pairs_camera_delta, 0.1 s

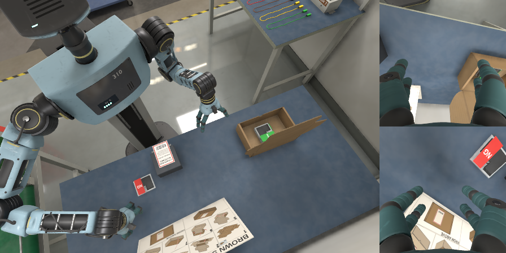R -233 374 821, 7 39 92, 43 -84 33, 64, tips 19 -40 131, 19 40 131, -19 40 131, -19 -40 131. L 103 -30 926, 22 58 79, 84 -52 15, 112, tips 19 66 132, 19 -66 131, -19 -66 131, -19 66 131. Base. Camera 1811, -7 -39 -92

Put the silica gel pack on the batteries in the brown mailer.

R: position x=-54 y=+58 z=-6 rotation rx=-0.6 ry=-4.0 rz=-9.2 grip=+1 thumb thumb_x=+0 thumb_y=+0 thumb_z=+0 index index_x=+0 index_y=+0 index_z=+0 middle middle_x=+0 middle_y=+0 middle_z=+0 ring ring_x=+0 ring_y=+0 ring_z=+0 | L: position x=+0 y=+0 z=+0 rotation rx=+0.0 ry=+0.1 rz=+0.0 index index_x=+0 index_y=+0 index_z=+0 middle middle_x=+0 middle_y=+0 middle_z=+0 ring ring_x=+0 ring_y=+0 ring_z=+0 | base forward=+0 left=+0 turn_left=+0.0
